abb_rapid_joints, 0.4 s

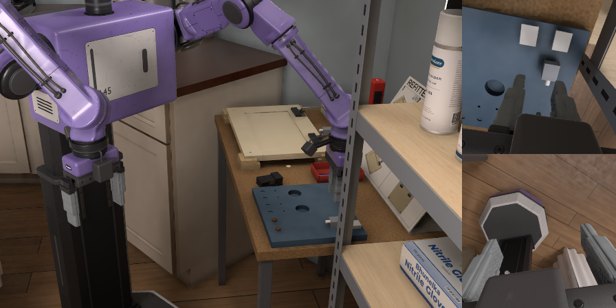R joints 166 28 5 140 118 44 -149, 341 -251 980, 0 0 -100, -1 -100 0, 94. L joints 119 -12 -18 81 45 -52 41, 569 273 881, -1 0 -100, 77 -64 0, 33. Torso joints 785. Base. Camera 1145 -757 1548, -60 67 -44, 74 67 1
T_ROB_R: MoveAbsJ [165.7,28.3,4.9,140.3,117.6,44.1,-149.1], vmax, fine, tool0;
T_ROB_R: g_MoveTo 94.0;
T_ROB_L: MoveAbsJ [118.8,-12.3,-17.8,81.1,45.4,-51.7,41.4], vmax, fine, tool0;
T_ROB_L: g_MoveTo 32.8;
Set_torso [785.1];
Set_base [0.0,0.0,0.0];

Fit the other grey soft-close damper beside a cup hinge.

T_ROB_R: MoveAbsJ [165.8,28.3,4.8,140.3,117.7,44.2,-149.2], vmax, fine, tool0;
T_ROB_L: MoveAbsJ [114.9,-12.7,-16.8,76.7,44.3,-51.0,44.3], vmax, fine, tool0;
